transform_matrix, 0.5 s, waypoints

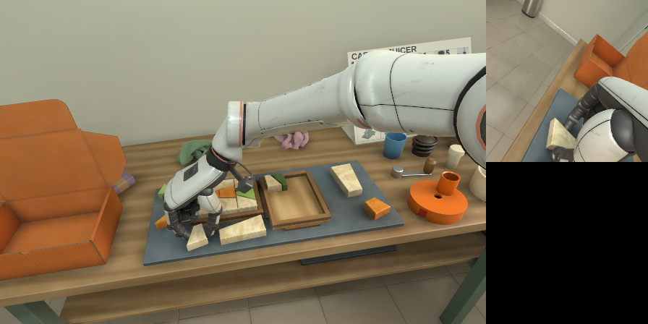R 385 472 40, 0 0 -100, -17 99 0, 14, tips 21 42 176, 22 94 178, 9 61 102, -14 57 91, -30 56 81. Base. Camera -57 293 571, 80 10 -59, 6 -99 -8
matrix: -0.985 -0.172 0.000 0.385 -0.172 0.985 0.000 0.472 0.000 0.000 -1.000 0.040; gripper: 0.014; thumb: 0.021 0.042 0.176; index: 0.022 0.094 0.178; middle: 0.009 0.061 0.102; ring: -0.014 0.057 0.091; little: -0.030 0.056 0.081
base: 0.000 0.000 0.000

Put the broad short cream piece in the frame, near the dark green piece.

matrix: -0.988 -0.155 0.000 0.401 -0.155 0.988 0.000 0.450 0.000 0.000 -1.000 0.079; gripper: 0.000; thumb: 0.022 0.047 0.175; index: 0.022 0.089 0.177; middle: 0.009 0.061 0.093; ring: -0.014 0.058 0.083; little: -0.030 0.058 0.075
